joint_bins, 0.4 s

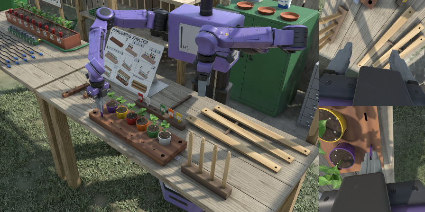R joints 105 49 59 90 -56 -83 -20, 548 -288 98, 0 0 -100, 99 -17 0, 2. L joints 131 50 68 107 -26 -112 15, 460 200 322, 0 0 -100, -97 -26 0, 78. Torso joints 812. Base. Camera 1463 633 1008, -68 -44 -58, -54 84 -1

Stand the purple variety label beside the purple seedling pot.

124 126 127 126 125 133 126 0 128 128 128 128 128 128 128 213 128 128 128 128
